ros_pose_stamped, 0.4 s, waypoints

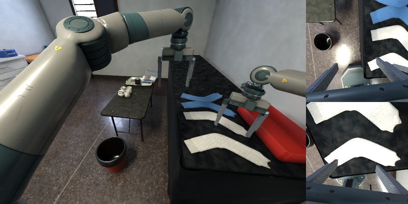R 511 -385 132, -15 16 -97, -45 -89 -8, 128. L 651 -106 300, 0 0 -100, 0 -100 0, 128. Base. Head 0 34. Camera 144 -3 540, 82 0 -57, 0 -100 0
right_pose: {position: {x: 0.5111, y: -0.3845, z: 0.1322}, orientation: {x: -0.967, y: 0.229, z: 0.094, w: 0.063}}
right_gripper: {position: 0.1280}
left_pose: {position: {x: 0.6514, y: -0.1058, z: 0.2997}, orientation: {x: -1.000, y: 0.000, z: 0.001, w: 0.001}}
left_gripper: {position: 0.1280}
base: {forward: 0.0000, left: 0.0000, turn_left: 0.000}
head: {pan: 0.000, tilt: 0.600}

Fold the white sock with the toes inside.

right_pose: {position: {x: 0.6006, y: -0.5315, z: 0.1566}, orientation: {x: -0.895, y: 0.445, z: 0.002, w: -0.002}}
left_pose: {position: {x: 0.6514, y: -0.1058, z: 0.2998}, orientation: {x: -1.000, y: 0.000, z: 0.001, w: 0.001}}
